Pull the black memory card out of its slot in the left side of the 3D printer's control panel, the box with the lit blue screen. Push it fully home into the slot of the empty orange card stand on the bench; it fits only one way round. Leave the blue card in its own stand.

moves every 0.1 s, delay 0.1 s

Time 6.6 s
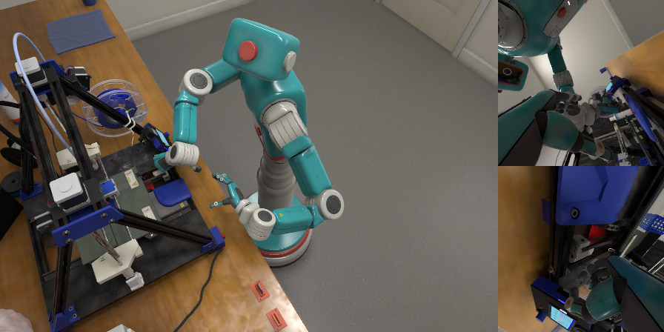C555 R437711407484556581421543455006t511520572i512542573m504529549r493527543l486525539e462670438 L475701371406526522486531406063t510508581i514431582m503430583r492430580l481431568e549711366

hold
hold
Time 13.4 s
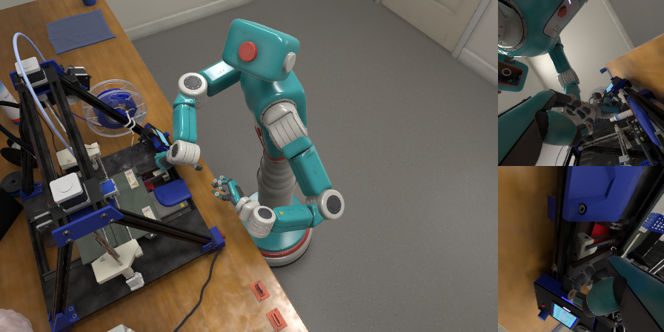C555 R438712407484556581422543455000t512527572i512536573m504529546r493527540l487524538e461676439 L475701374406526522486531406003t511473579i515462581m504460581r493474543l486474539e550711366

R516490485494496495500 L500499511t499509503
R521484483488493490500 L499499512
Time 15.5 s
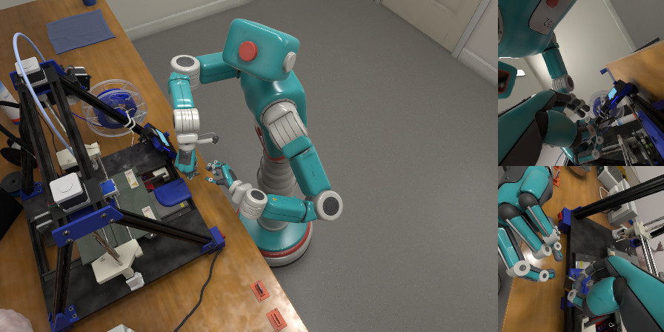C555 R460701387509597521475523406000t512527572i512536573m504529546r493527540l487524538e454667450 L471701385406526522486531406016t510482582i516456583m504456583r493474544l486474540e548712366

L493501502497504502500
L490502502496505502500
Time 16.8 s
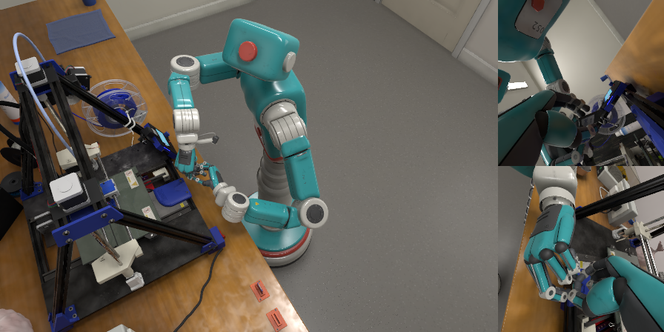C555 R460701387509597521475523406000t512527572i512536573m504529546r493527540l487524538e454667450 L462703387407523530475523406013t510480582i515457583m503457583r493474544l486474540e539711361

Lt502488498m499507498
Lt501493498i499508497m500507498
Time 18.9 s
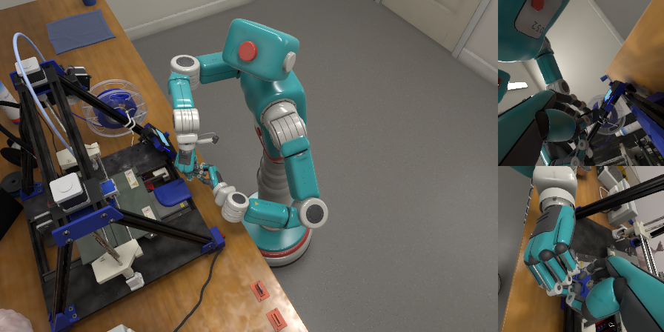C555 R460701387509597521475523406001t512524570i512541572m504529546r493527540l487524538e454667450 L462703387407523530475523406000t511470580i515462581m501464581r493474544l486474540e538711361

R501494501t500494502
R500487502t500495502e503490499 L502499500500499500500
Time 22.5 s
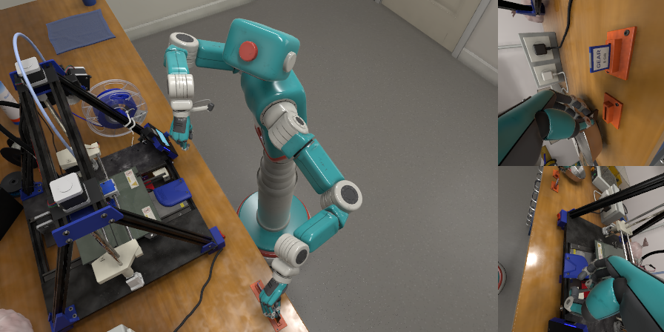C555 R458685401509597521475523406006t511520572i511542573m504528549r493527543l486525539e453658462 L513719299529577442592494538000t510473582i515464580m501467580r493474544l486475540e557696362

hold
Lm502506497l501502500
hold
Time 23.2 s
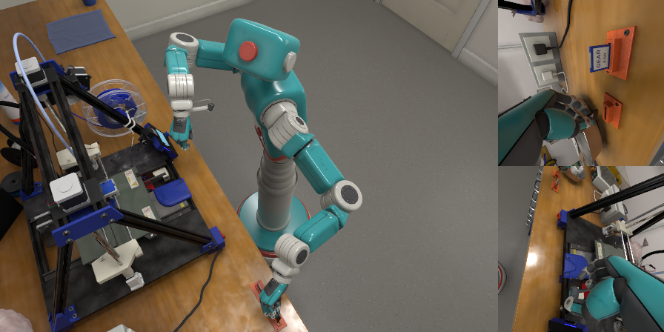C555 R458685401509597521475523406006t511520572i511542573m504528549r493527543l486525539e453658462 L513719299529577442592494538000t511473583i515464580m501467580r493474544l487477540e557696362

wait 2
L500500501501499498500
L500500501503497496500
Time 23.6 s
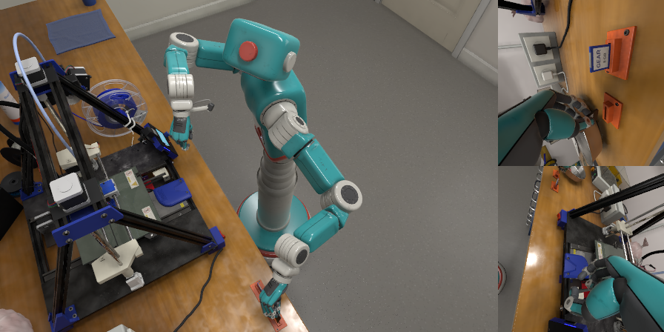C555 R458685401509597521475523406006t511520572i511542573m504528549r493527543l486525539e453658462 L513719299531577444592492539000t511473583i515464580m501467580r493474544l487477540e557696362

L500500501506496493500
L500501500507496491500e490485487
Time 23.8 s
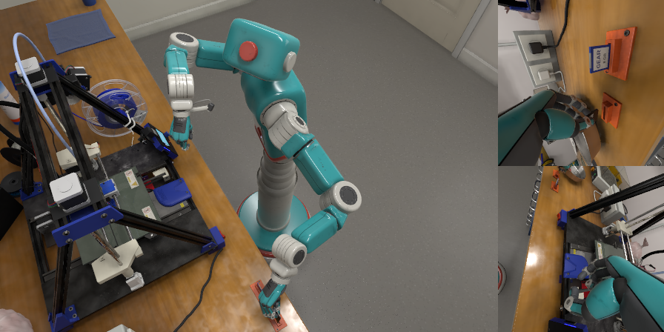C555 R458685401509597521475523406006t511520572i511542573m504528549r493527543l486525539e453658462 L513719299535577447590487541000t511473583i515464580m501467580r493474544l487477540e555695360

L499502500507496491500
L500501500506496493500
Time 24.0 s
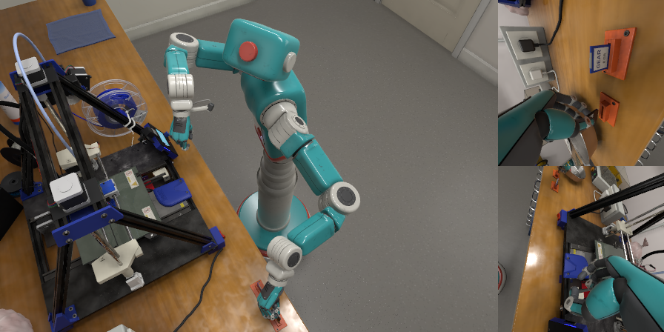C555 R458685401509597521475523406006t511520572i511542573m504528549r493527543l486525539e453658462 L512720299544577454587476543000t510473583i515464580m501467579r493474544l487477540e553691357

L500500501504497495500
L500500501503498497500
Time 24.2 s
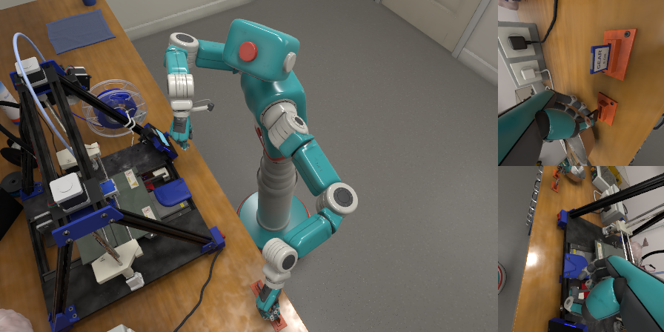C555 R458685401509597521475523406006t511520572i511542573m504528549r493527543l486525539e453658462 L513720299547577456586473544000t510473583i515464580m501467579r493474544l487477540e551690356

hold
hold
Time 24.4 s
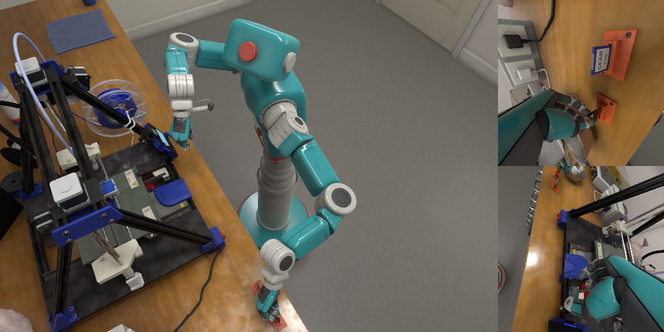C555 R458685401509597521475523406006t511520572i511542573m504528549r493527543l486525539e453658462 L512720298548577457585471544000t510473583i515464580m501467579r493474544l487477540e551690355

hold
L501499502501501501500
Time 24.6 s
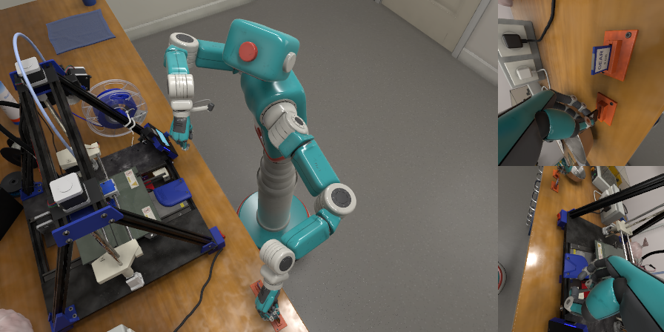C555 R458685401509597521475523406006t511520572i511542573m504528549r493527543l486525539e453658462 L512720298548577457585472544000t510473583i515464580m501467579r493474544l487477540e551690355

L501499501503501502500
L501500501504501503500
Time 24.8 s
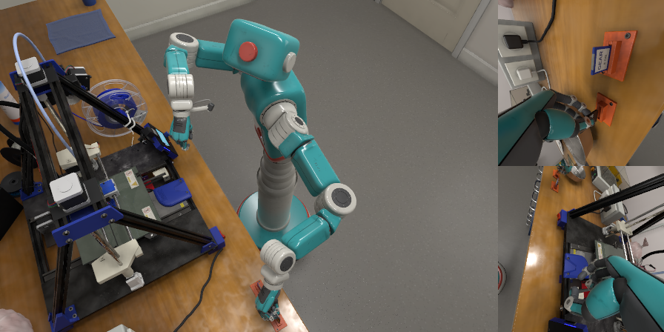C555 R458685401509597521475523406006t511520572i511542573m504528549r493527543l486525539e453658462 L512720298546578459586472543000t510473583i515464580m501467579r493474544l487477540e551690355

L501501502
L501502502
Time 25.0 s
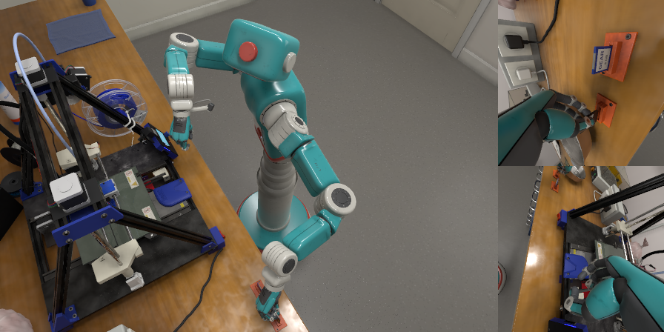C555 R458685401509597521475523406006t511520572i511542573m504528549r493527543l486525539e453658462 L513721299545580460587472542000t510473583i515464580m501467579r493474544l487477540e551690355

L501502501
L501503501
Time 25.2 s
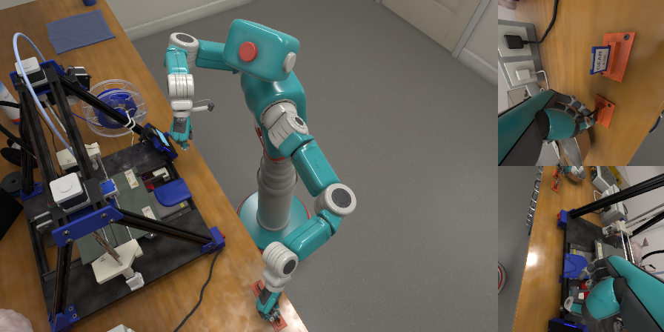C555 R458685401509597521475523406006t511520572i511542573m504528549r493527543l486525539e453658463 L513722298545580460587472542000t510473583i515464580m501467579r493474544l487477540e551690356

L501503502
L501504502
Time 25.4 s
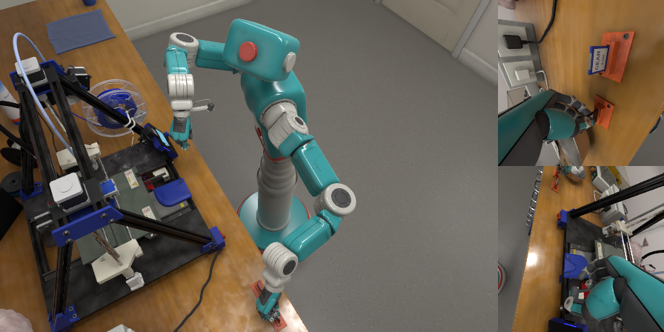C555 R458685401509597521475523406006t511520572i511542573m504528549r493527543l486525539e453658462 L512722299545580460587472541000t510473583i515464580m501467579r493474544l487477540e551690356

L501505501
L501505501
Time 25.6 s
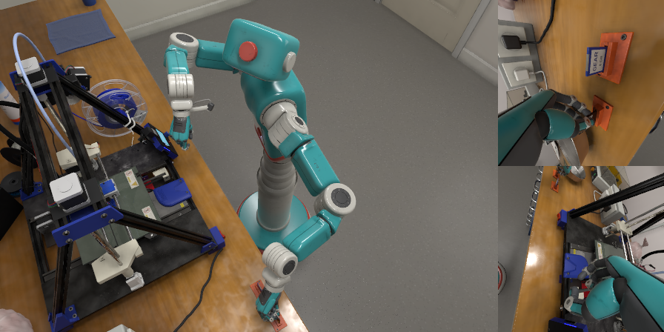C555 R458685401509597521475523406006t511520572i511542573m504528549r493527543l486525539e453658462 L512723298545580460587472541000t510473583i514465580m502467579r493474544l487477540e551690356

L501505501
hold
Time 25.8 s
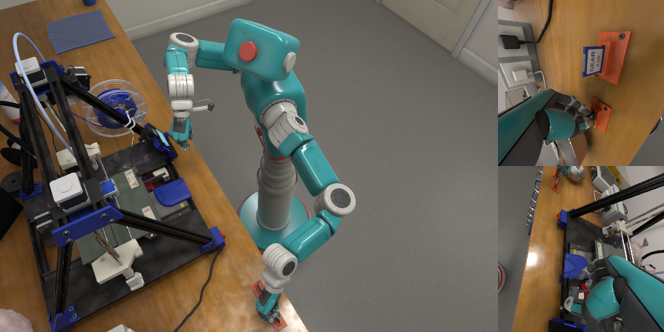C555 R458685401509597521475523406006t511520572i511542573m504528549r493527543l486525539e453658462 L512724298545580460587472541000t510473583i514465580m502467579r493474544l487477540e551690356

L501501502
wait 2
Lt500494498i500502499m501503498
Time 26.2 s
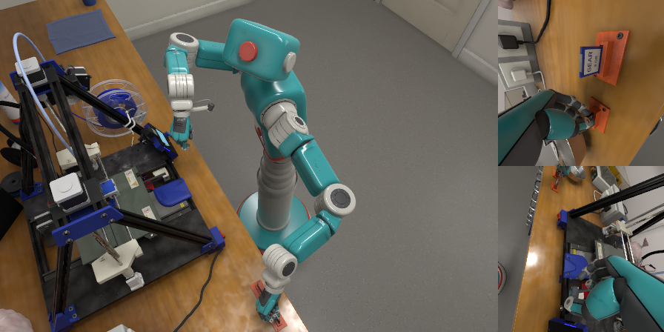C555 R458685401509597521475523406006t511520572i511542573m504528549r493527543l486525539e453658462 L512724298545580460587472541000t510473583i514465580m502467579r493474544l487477540e551690356

Lt501500500i500500501m500501500
Lt500502500i500498500m499498500
Lt500504500i500495501m499496501
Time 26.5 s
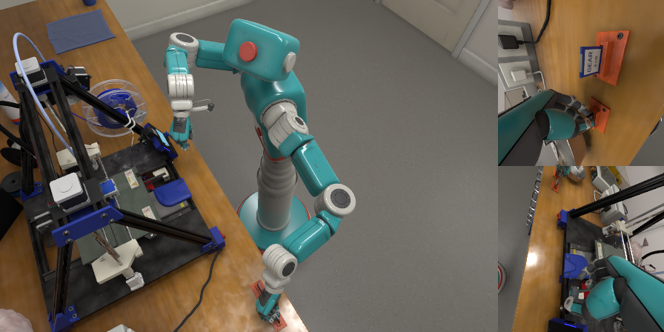C555 R458685401509597521475523406006t511520572i511542573m504528549r493527543l486525539e453658462 L512724298545580460587472541000t510475583i514465579m501466579r493474544l487477540e551690356

Lm499496501
Lt500504499i501495501m500498500
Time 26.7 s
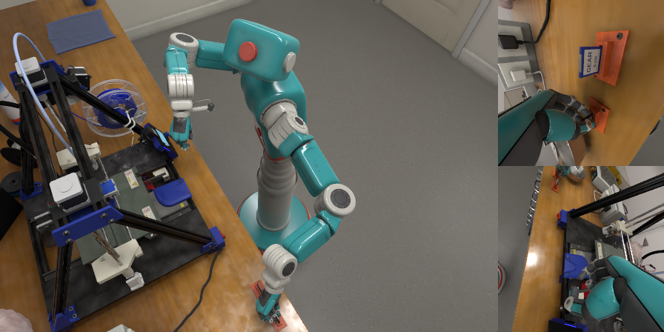C555 R458685401509597521475523406006t511520572i511542573m504528549r493527543l486525539e453658462 L513725299545580460587472541004t510478583i514464579m501463580r493474544l487477540e551690356

Lt500505500i501492503m501499501l500499500
Lt500504500i501491503
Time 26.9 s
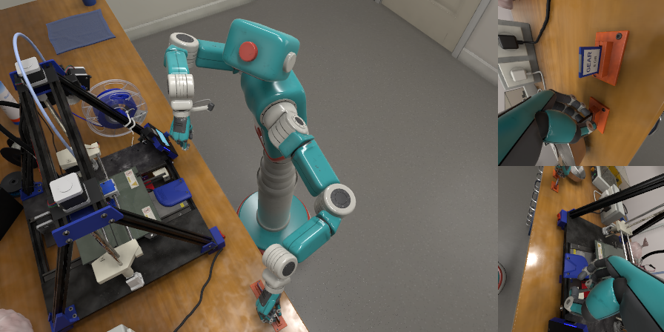C555 R458685401509597521475523406006t511520572i511542573m504528549r493527543l486525539e453658462 L513724299545580460587472541007t510480582i514463579m501463580r493474544l487476540e551690356

L501497501i501490503
L501494501i501489503
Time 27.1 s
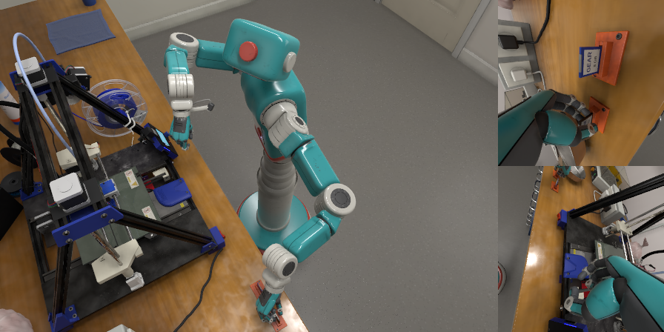C555 R458685401509597521475523406006t511520572i511542573m504528549r493527543l486525539e453658462 L513724299545580460587472541010t510482583i514461580m502463581r493474544l487476540e551690356

L501488502
L502480504i501499501m500498501
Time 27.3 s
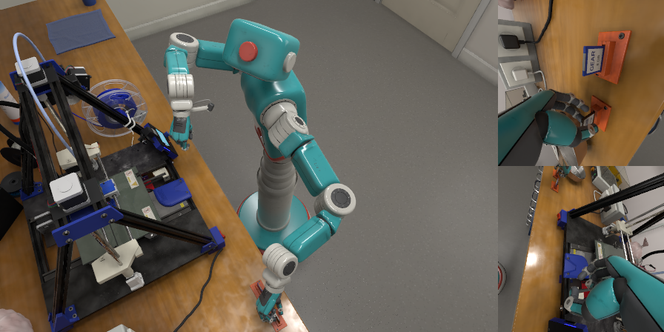C555 R458685400509597521475523406006t511520572i511542573m504528549r493527543l486525539e453658462 L513721299545580460587472541014t510482583i515453582m502463581r493474544l487476540e551690356

L504472507i500504500m501496501l500499500
L506467510i500505500m501496501
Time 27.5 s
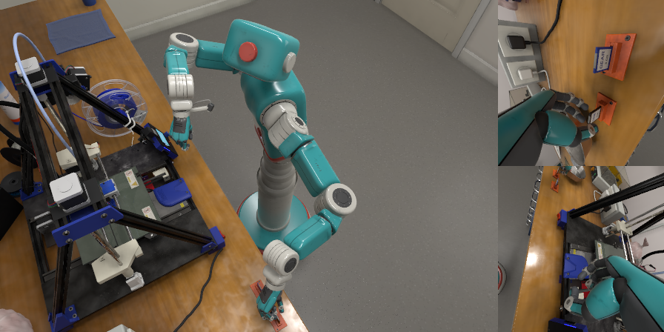C555 R458685401509597521475523406006t511520572i511542573m504528549r493527543l486525539e453658462 L513716300545580460587472541014t510482583i516455582m502461581r493474544l487476540e551690356

L508468513t500499499m501497501
L508473513m502498501
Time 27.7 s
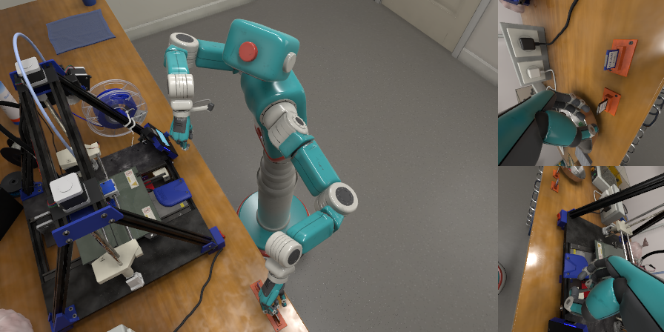C555 R458685401509597521475523406006t511520572i511542573m504528549r493527543l486525539e453658463 L515708303545580460587472541013t510481582i515458582m503458582r493474544l486475540e552690356

L507480511
L505487508i500499500
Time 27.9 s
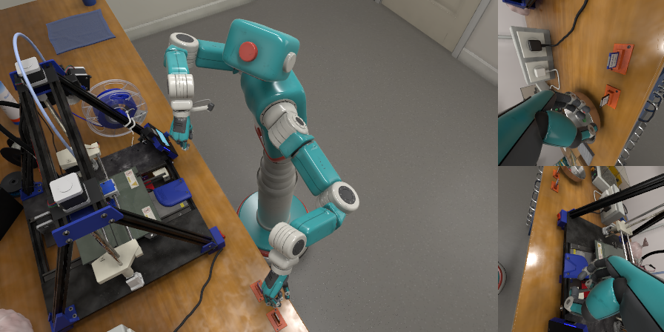C555 R458685401509597521475523406006t511520572i511542573m504528549r493527543l486525539e453658462 L516705304545580460587472541013t510481582i515458582m504458583r493474544l486475540e553690357

L503493505
hold
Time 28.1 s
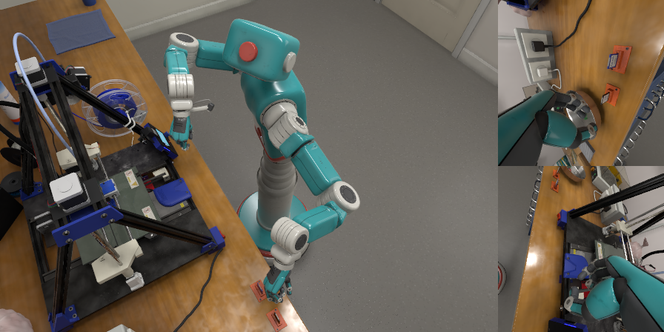C555 R458685401509597521475523406006t511520572i511542573m504528549r493527543l486525539e453658462 L517703305545580460587472541014t510481582i515457582m504458583r493474544l486475540e553690357

L501499502
hold
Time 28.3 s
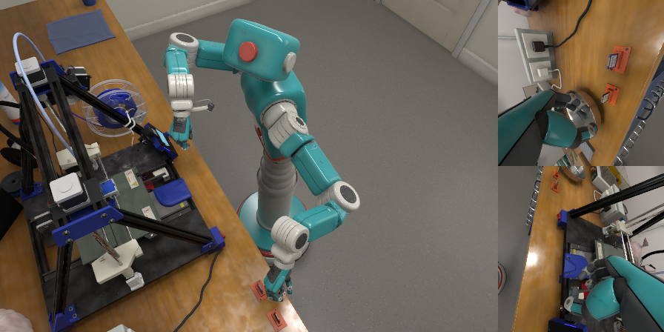C555 R458685401509597521475523406006t511520572i511542573m504528549r493527543l486525539e453658462 L517703305545580460587472541014t510481582i515457582m504458583r493474544l486475540e553690357

hold
hold
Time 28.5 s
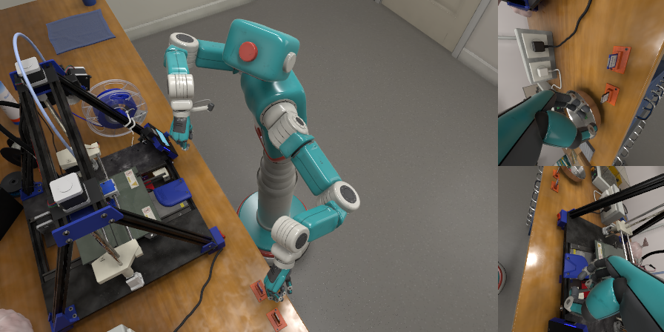C555 R458685401509597521475523406006t511520572i511542573m504528549r493527543l486525539e453658462 L517703305545580460587472541014t510481582i515457582m504458583r493474544l486475540e553691357

hold
hold
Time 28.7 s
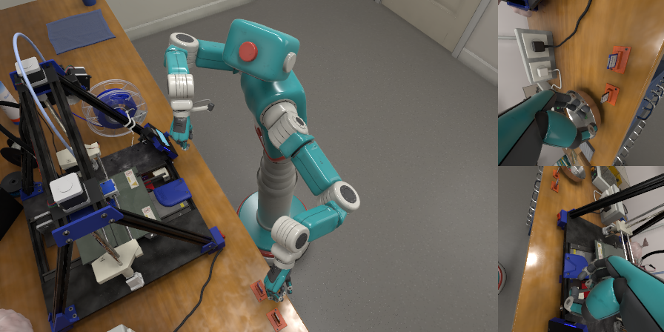C555 R458685401509597521475523406006t511520572i511542573m504528549r493527543l486525539e453658462 L517703305545580460587472541014t510481582i515457582m504458583r493474544l486475540e553691357

hold
hold
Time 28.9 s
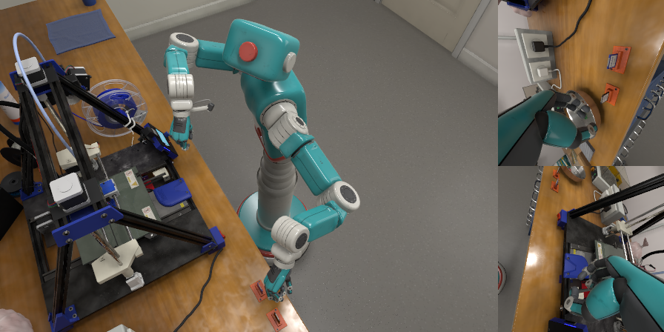C555 R458685401509597521475523406006t511520572i511542573m504528549r493527543l486525539e453658462 L517703305545580460587472541014t510481582i515457582m504458583r493474544l486475540e553691357

done
